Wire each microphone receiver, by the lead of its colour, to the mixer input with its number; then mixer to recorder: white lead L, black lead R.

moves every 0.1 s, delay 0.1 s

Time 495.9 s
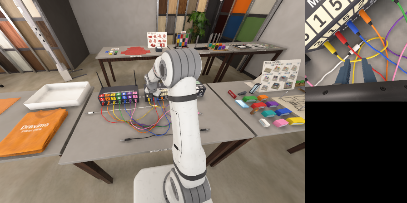C543 R507638404510598517587500450024e520530320

R542500493502519498500
R542501493502519498500
R542501493501519498500
R542501492501519498500
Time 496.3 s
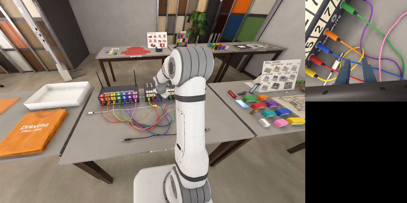C543 R525639401517597516569500428024e526528317

R542501492501519498500
R542501492501519498500
R542501493501519498500
R541501492501519498500
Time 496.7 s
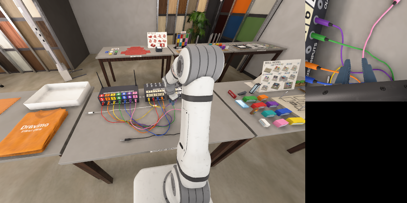C543 R543639397523597512547500411024e531527317

R541501492501519497500
R542500492501519497500
R542501492500519497500
R542501491500519497500
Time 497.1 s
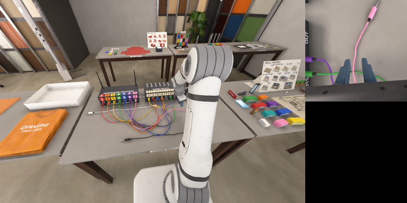C543 R560640394528596506520500402024e537528317

R541501492500519498500
R541501492500518498500
R541501491500518497500
R541501491500519497500
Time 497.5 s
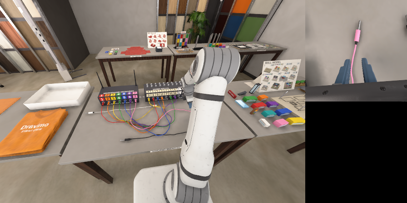C543 R578640391531595498493500400024e544529319

R538501491499518498500
R525500495499511498500
R509500498500504499500
hold
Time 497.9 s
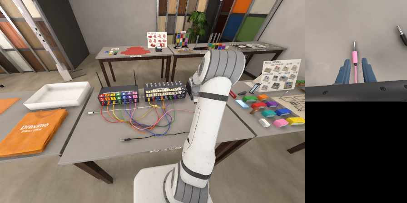C543 R591641388533594490472500404024e550532321

hold
R500518503
R500535504500501500500
R500539504
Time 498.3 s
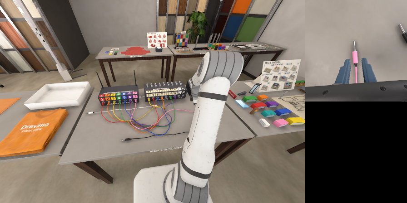C543 R591645389533594490472500404024e550533323

R500530501
R499519499
R500511500
R500505500
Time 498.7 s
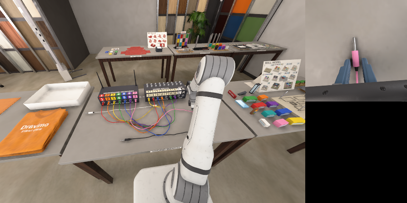C543 R591657389533594490471500404024e552538330

hold
hold
R500502500499500500476
hold
hold
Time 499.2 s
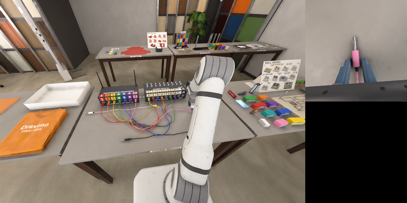C543 R591657389533594490471500404020e552539331

hold
hold
hold
hold
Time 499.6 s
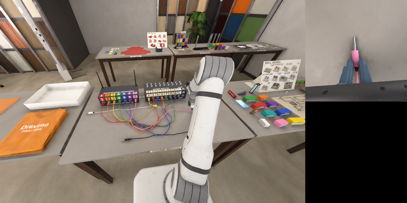C543 R591657390533594490471500404013e552539331

hold
hold
R498483498500498500500
R496466499500495500500
R491466502500490500500
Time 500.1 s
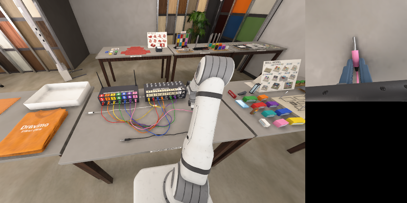C543 R590655389533594490472500404013e552537329

R486481505499484500500
R483492506499481500500
R482495505500481501500
R483496505500481501500
